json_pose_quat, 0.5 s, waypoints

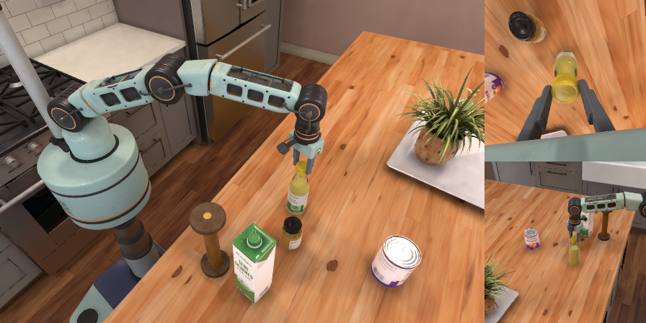R 343 -684 199, 1 -2 -100, 18 98 -2, 39. Camera -240 -965 858, 53 47 -71, 65 -76 -2
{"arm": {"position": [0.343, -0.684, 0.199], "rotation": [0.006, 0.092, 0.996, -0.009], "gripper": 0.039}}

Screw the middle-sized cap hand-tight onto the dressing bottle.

{"arm": {"position": [0.345, -0.684, 0.166], "rotation": [0.001, 0.193, 0.981, 0.000], "gripper": 0.000}}
